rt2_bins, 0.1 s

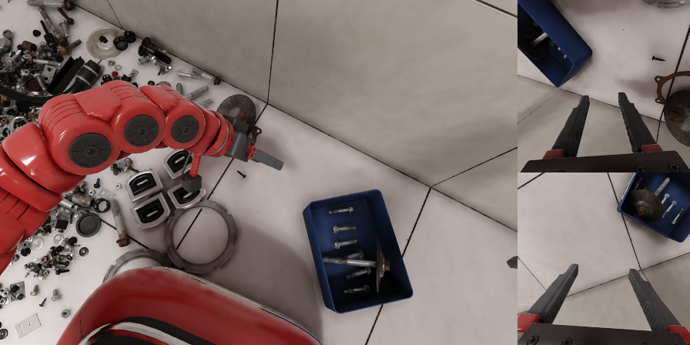R 448 -396 261, 8 -5 -100, 59 81 1, 80. L 514 46 150, 24 -53 -81, 14 85 -52, 45. Camera 319 -5 728, 28 9 -96, 38 -92 2

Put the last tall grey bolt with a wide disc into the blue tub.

0 128 128 128 128 128 128 0 134 145 126 128 122 126 111
